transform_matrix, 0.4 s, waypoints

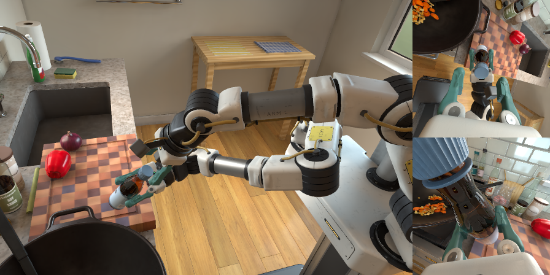R 635 -109 174, 95 29 -12, 31 -83 46, 46. L 573 -69 287, 43 -31 -85, 6 -93 37, 58. Camera 629 392 715, -28 -75 -60, -95 28 9
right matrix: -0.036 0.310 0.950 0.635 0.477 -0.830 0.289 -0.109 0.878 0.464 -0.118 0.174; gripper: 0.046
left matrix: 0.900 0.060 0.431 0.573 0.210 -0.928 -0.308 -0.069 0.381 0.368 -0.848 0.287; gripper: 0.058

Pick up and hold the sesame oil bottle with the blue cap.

right matrix: -0.035 0.310 0.950 0.635 0.476 -0.831 0.288 -0.108 0.879 0.463 -0.118 0.174; gripper: 0.036
left matrix: 0.900 0.060 0.431 0.573 0.210 -0.928 -0.308 -0.069 0.382 0.368 -0.848 0.287
